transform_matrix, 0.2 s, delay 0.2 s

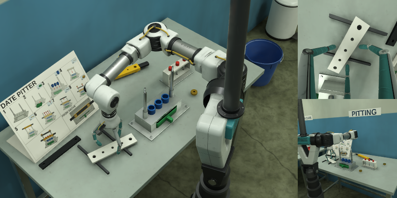R 461 3 32, 0 0 -100, 82 -58 0, 90, tips 0 -51 199, 44 26 200, -44 26 199. Base. Camera -115 945 1503, 27 -62 -74, -92 -39 0
matrix: 0.576 0.817 0.003 0.461 0.817 -0.576 -0.004 0.003 -0.001 0.005 -1.000 0.032; gripper: 0.090; thumb: 0.000 -0.051 0.199; index: 0.044 0.026 0.200; middle: -0.044 0.026 0.199
base: 0.000 0.000 0.000

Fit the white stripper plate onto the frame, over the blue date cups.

matrix: 0.576 0.817 0.003 0.461 0.817 -0.576 -0.003 0.002 -0.001 0.004 -1.000 0.022; index: 0.045 0.026 0.200; middle: -0.045 0.026 0.199
